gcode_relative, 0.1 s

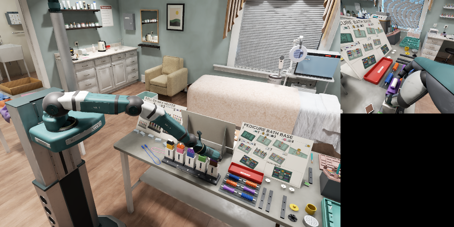R 684 486 165, 0 56 -83, 100 -4 -2, 26, tips 15 18 125, 15 75 125, 6 45 63. Base. Camera 906 -468 958, -43 77 -46, 87 49 1

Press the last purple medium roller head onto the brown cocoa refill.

G91 G1 X0.0 Y0.0 Z0.0 A0.0 B0.0 C0.0 S31.0
M100 (thumb) 0.0 -2.7 0.1
M100 (index) -0.2 2.6 0.2
